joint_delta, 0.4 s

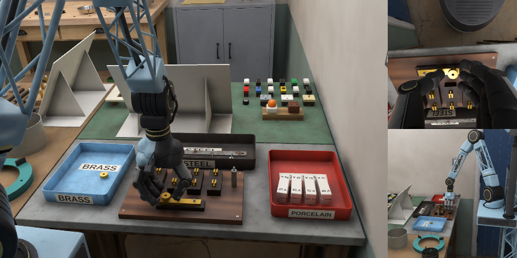R joints 48 24 26 136 -26 24 -87, 462 -184 51, 0 0 -100, 5 100 0, 34, tips 0 -30 175, 30 25 177, 0 27 179, -30 25 177. Torso joints 469. Camera -278 -450 686, 84 20 -50, 20 -98 -6

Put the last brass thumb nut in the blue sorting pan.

R380484365501631480890499t500500500i500502500m500500500r500501500
